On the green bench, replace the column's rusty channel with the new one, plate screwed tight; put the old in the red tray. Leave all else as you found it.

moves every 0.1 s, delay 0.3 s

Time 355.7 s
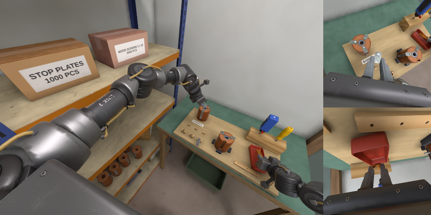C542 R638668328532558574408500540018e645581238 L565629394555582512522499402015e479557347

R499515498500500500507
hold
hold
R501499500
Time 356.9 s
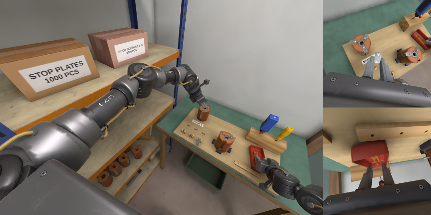C542 R636667328531559575408500538025e645582236 L565629394555582512522499402015e479557347

R425460506483475502500e488455539
R426463507483475500500e480455548
R429471511482475497500e469457559
R432481516481474494500e457460566
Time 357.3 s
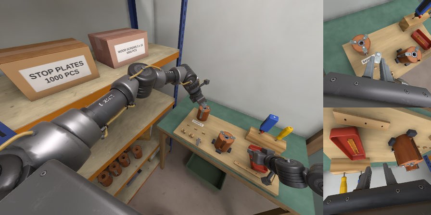C542 R616650329511570571401500515032e647567240 L565629394555582512522500402015e479557347

R435493524481473492500
R437503531480471490500
R441513537480470490500
R445520541481469491500
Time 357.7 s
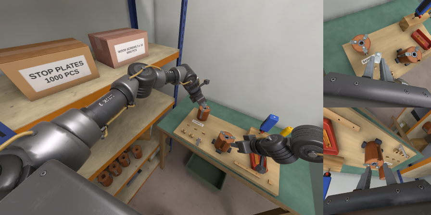C542 R589639333493584554402503482032e637551260 L565628394555582512522500402015e479557347

R453525537484472494500
R462526530487477496500
R477524518492487498500
R490520508497494499500
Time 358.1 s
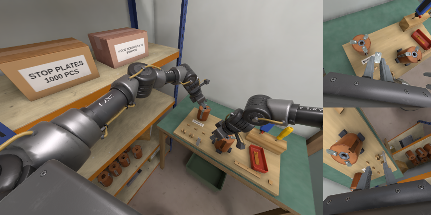C543 R567642346488596527417505445032e610547286 L565628394555582512522499403015e479557347

R500512501
R502505499501500500500
hold
hold
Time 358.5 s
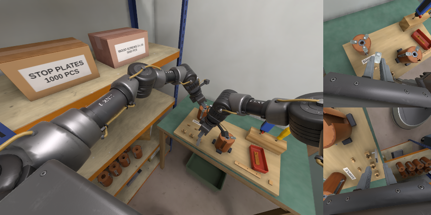C543 R556651354488599511431499428032e589554296 L566628394555582512522499403015e479557347

hold
hold
hold
R500499498
